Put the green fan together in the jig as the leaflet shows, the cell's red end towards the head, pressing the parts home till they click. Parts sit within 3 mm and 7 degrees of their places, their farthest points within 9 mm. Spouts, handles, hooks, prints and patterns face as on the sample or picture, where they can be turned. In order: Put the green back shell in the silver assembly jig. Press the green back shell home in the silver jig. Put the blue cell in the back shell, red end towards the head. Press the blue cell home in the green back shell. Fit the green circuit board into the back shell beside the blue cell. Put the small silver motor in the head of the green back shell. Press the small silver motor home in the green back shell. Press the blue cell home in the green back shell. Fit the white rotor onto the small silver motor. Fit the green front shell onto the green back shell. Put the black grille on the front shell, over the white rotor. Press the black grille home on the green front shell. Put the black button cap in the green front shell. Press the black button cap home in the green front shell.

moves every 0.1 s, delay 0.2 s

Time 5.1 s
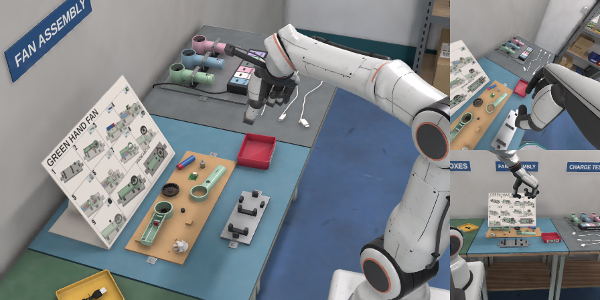C540 R507730560469595495517510598018t524538654i525593654m509562602r486557591l470556583e583653444

R477517491499482499500
R476517491499482500500
R476518492500482500500
R476519491501482500500
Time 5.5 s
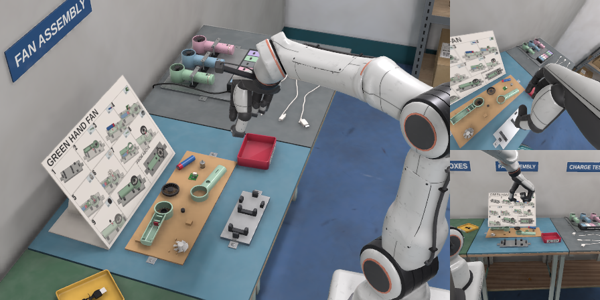C540 R497737556474596486490512599023t524535655i524598656m509562605r486557594l470556585e580652450

R476520490501481500500
R476521490502482500500
R476521491502482500500
R475522490503482501500
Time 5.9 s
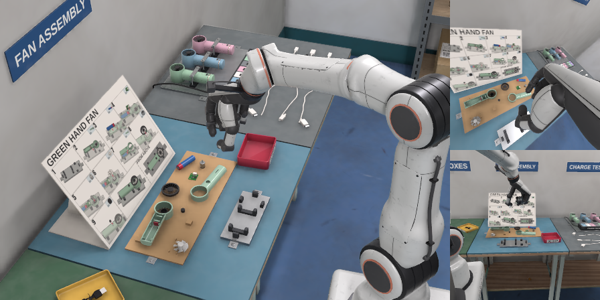C540 R487745552481596481463511592023t524535654i524598656m509562605r486557594l470556585e575652456

R475523490503483501500
R475525488504483501500
R475526488505482500500
R475527488505482500500
